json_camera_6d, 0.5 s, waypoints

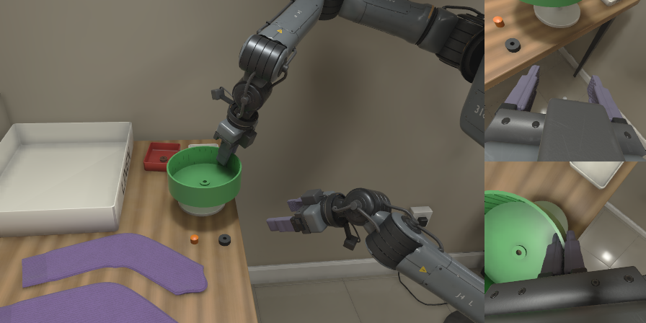R -44 -11 970, -31 66 68, 59 -43 68, 7. L 94 120 894, -68 16 72, 61 -42 67, 75. Base. Camera 649, 5 -83 -56
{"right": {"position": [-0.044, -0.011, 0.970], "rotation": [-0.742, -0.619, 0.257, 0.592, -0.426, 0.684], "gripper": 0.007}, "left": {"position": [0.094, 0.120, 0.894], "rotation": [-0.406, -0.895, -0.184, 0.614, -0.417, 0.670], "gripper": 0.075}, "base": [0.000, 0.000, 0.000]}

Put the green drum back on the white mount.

{"right": {"position": [-0.046, -0.019, 1.007], "rotation": [-0.676, -0.669, 0.309, 0.671, -0.386, 0.633], "gripper": 0.000}, "left": {"position": [0.094, 0.120, 0.894], "rotation": [-0.406, -0.895, -0.184, 0.614, -0.416, 0.671], "gripper": 0.074}, "base": [0.000, 0.000, 0.000]}
